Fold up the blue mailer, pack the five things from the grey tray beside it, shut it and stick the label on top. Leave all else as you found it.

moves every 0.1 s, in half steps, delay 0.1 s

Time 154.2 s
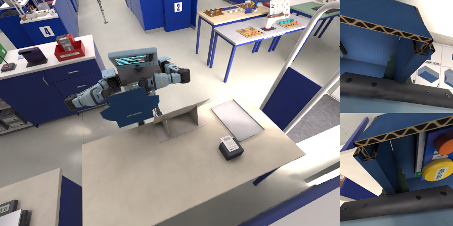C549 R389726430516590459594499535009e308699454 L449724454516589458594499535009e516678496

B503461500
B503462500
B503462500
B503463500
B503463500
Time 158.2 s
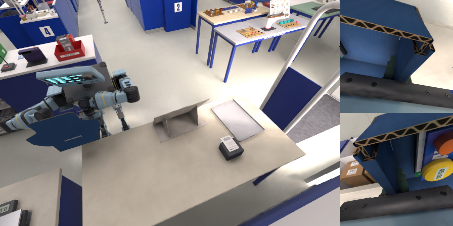C549 R300726384516590459594499535009e218699407 L361724408516589458594499535009e426678450

hold
R512506495500500500500 L512504497
R530512490 L530512492502500502500
R549522485500498502500 L549522485
R563528481 L563530481
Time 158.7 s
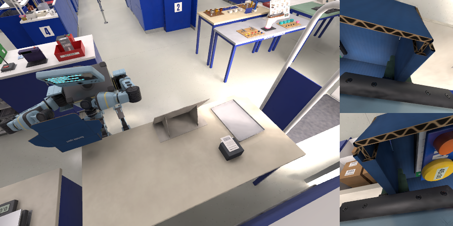C549 R304727383516590460594499535009e221699405 L365726407516590459594499535009e428679451

R573532478 L571532478
R577534476 L575534476
R579534476 L577534476500498500500
R581534476 L577534476
R581534476 L579534476
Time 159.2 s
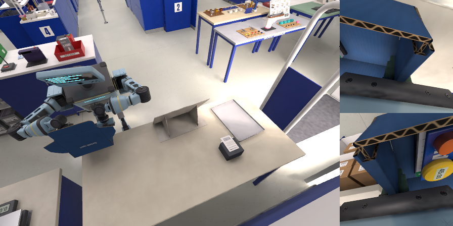C549 R324737377515590460594500535009e239703394 L385735401516590459594500535009e443687458

R581536478e569510476 L577536476
R579538478 L575538476
R575540478 L571540478
R561550483 L555548483e521526521
R542558490500498498500 L537558488e513522513
